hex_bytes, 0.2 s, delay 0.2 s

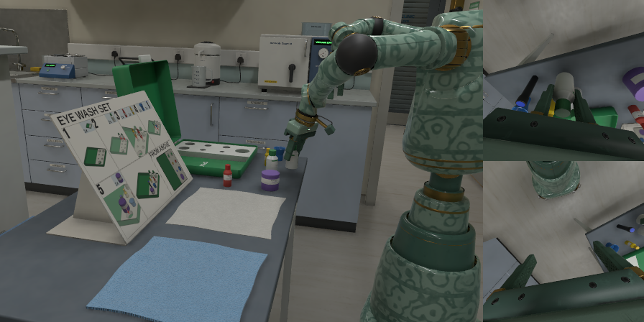R 356 197 1508, 0 100 0, -49 0 -87, 110. L 175 365 1256, -23 96 19, -66 -1 -75, 36. Base. Camera 1249, 1 30 96, 100 -3 0

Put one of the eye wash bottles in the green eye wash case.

8008008008008008000006737A66FC8197F9844B6D800800800
